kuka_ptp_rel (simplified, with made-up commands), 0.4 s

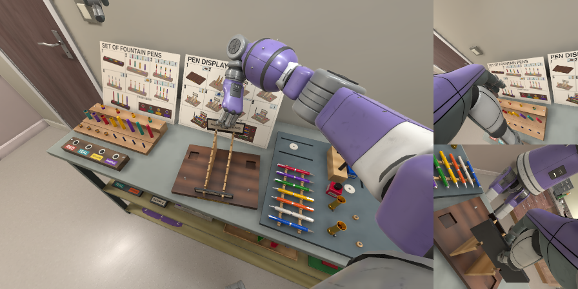R joints 82 31 -62 48 100 -112 -149, 496 -212 183, 12 30 -95, -95 30 -2, 0, tips 17 41 123, 22 57 125, 5 54 125, -13 50 121. L joints 109 11 -53 71 50 -105 45, 574 32 505, 0 0 -100, -100 0 0, 96, tips 15 12 123, 21 -106 124, 4 -106 125, -13 -107 122. Torso joints 519. Base. Head -21 50. Camera 100 -28 590, 60 -23 -77, -36 -93 0

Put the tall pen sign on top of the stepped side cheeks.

R: PTP_REL {A1 -0.43, A2 -2.14, A3 -0.45, A4 -4.79, A5 -1.07, A6 0.25, A7 -2.99}
L: PTP_REL {A1 0.01, A2 0.01, A3 0.00, A4 0.09, A5 0.01, A6 -0.05, A7 0.05}
